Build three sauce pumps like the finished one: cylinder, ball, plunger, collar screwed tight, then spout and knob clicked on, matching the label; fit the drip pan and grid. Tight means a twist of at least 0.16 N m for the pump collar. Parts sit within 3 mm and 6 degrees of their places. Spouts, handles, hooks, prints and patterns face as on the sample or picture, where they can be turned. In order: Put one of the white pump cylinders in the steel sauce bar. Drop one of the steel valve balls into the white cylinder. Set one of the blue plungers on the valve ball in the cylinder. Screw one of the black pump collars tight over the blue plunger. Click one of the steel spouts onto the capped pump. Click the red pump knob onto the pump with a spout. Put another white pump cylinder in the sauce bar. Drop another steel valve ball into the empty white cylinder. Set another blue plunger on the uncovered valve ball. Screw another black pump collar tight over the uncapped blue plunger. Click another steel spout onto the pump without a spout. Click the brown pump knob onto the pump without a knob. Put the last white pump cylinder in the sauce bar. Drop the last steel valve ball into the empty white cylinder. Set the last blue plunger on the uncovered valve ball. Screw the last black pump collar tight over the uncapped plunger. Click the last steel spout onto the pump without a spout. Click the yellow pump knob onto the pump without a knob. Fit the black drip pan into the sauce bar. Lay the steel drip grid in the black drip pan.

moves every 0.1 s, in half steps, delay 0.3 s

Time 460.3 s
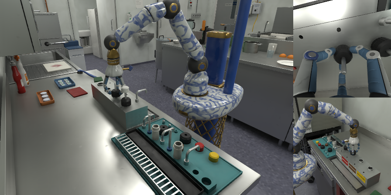C525 R459599476500600500470500404043t500472646i528513646m474515646e529499495

R494502498498604499500
R492502499498606499500
R494502500500606500500i478495492m520491492
R493502502500604500500
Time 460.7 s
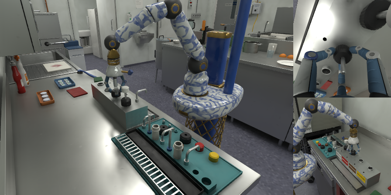C525 R459599475500600500412500452043t500472646i527513646m473513646e530499491

R493502502500604500500
R495502502500604500500
R495502502500604500500
R494502504500606500500
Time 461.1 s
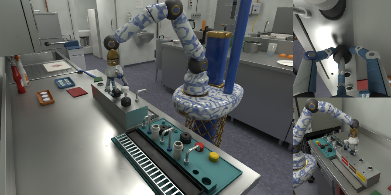C525 R459599475501600500404501528043t500471646i526513646m472513646e531500486

R494502504502606501500
R497504503502604501500
R497504503500604500500
R498504506500604500500
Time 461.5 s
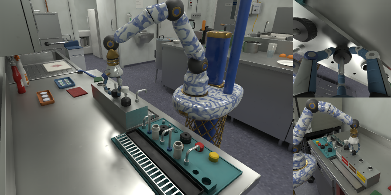C525 R458599475501600500452501588043t500471646i526513646m472513646e531501482

R499504504500604500500
R500504504501602498500
R500504504501586498500
R501504503500564500500t500512496i485495495m517493495
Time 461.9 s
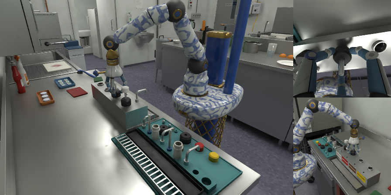C525 R458599475500600500527500596042t500472646i525514646m471513646e532502477

R501504503500534500500t500504499i495498499m506498499
R501504503500512500500t500499500i501500500m499500500
Rt500498500i501501500m499500500
Rt500498500i501501500m499501500
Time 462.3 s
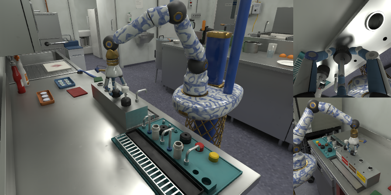C525 R458599475500600500575500566043t500473646i525514646m471513646e533503473

R500502500t500498500i502502500m499501500
Rt500497500i503502500m497502500
hold
Rt500497500m499502500
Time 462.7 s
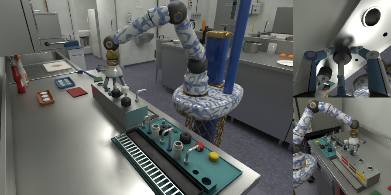C525 R458599475500600500576500565047t500469647i527515646m469514646e533504473

Rt500497500i501501500m502501500
R500500500500496500500m503501500
R500500500500474500500m502501500
R500498500500450500500i501501501
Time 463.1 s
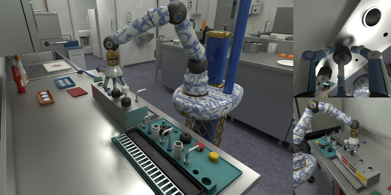C525 R458599475500600500576500565054t500466647i530516646m467516646e533504473

R500498500500424500500
R500498500500402500500
R500500500499394502500
R500500500499394502500
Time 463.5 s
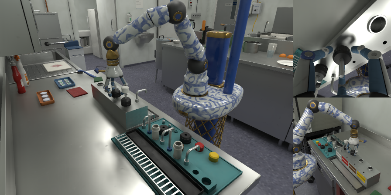C525 R458599475500600500549500587055t500464647i531517647m469517646e532503476

R500498500499392502500
R500498500500392500500
R500500500500392500500
R500500500500392500500
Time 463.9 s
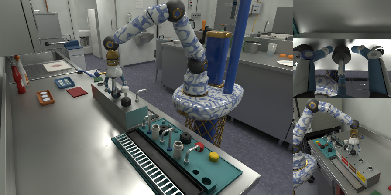C525 R458599475500600500472500596055t500464647i531518647m469517646e532501481

R499498502499392502500
R499498502499394502500
R500500500500394500500
R500500500502392501500
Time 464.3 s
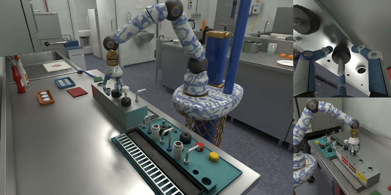C525 R458599475500600500411500546055t500464647i531518647m469517646e531500486

R500500500502392501500
R500498500500394500500
R500498500500392500500
R500500500500392500500
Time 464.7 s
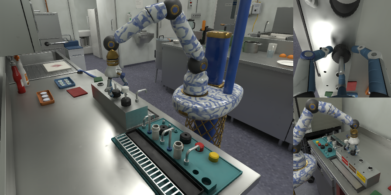C525 R458599475500600501405500467055t500464647i531518647m469517646e530499490

R500500500500392500500
R500500500500394500500
R500500500500394500500
R500500500502392501500
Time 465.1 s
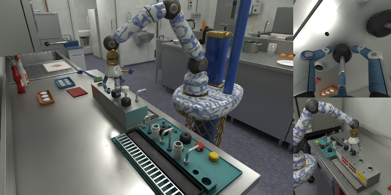C525 R458599475500600500459500409055t500464647i531518647m469517646e529499494

R500500500502392501500
R500500500500392500500
R500498500500392500500
R499498502500392500500
